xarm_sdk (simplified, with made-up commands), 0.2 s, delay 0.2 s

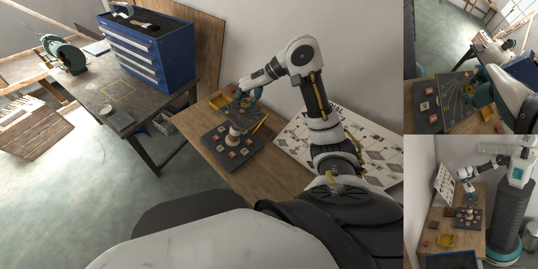R 412 -280 299, -1 1 -100, 35 94 1, 12, tips 16 28 124, 16 64 125, 6 45 63, -10 43 56, -22 42 51. Base. Camera 62 -23 679, 55 -14 -82, -25 -97 0
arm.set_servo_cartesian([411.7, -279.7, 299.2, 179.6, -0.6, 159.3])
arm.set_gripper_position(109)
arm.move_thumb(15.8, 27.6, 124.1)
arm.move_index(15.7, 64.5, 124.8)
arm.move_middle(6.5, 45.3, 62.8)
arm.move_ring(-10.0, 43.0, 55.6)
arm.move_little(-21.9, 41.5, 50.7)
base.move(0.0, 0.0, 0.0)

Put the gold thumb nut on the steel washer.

arm.set_servo_cartesian([411.8, -278.9, 294.3, 181.3, -0.5, 159.3])
arm.set_gripper_position(0)
arm.move_thumb(15.8, 41.6, 120.1)
arm.move_index(17.3, 52.2, 121.1)
arm.move_ring(-10.1, 43.3, 55.5)
arm.move_little(-21.5, 41.5, 50.6)
